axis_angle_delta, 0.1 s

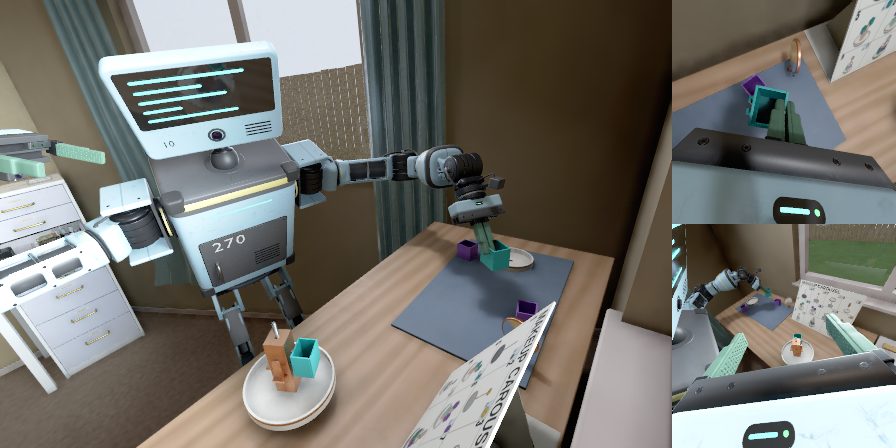R 342 -266 546, 48 81 -34, 87 -49 6, 110. L 592 441 202, 55 -23 -81, -40 -92 0, 2. Base. Camera 965 -141 589, -81 42 -40, 51 85 -14

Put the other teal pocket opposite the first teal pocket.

right position: 0.0 0.0 0.0
left position: -1.4 -5.1 0.9; rotation: 0.05 -0.01 -1.00 2.0; gripper: 0.3
base: 0.0 0.0 0.0
